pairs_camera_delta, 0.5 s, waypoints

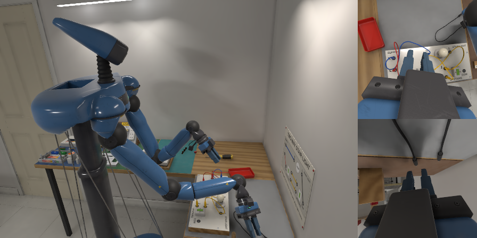R 333 500 971, 25 90 -36, 95 -16 25, 19. L 211 222 1230, 61 80 2, -44 35 -83, 20. Base. Camera 888, -6 -93 -36

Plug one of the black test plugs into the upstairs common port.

R: position x=+5 y=+33 z=-1 rotation rx=+0.6 ry=+2.2 rz=+1.1 grip=+5 | L: position x=+0 y=+1 z=+0 grip=+69
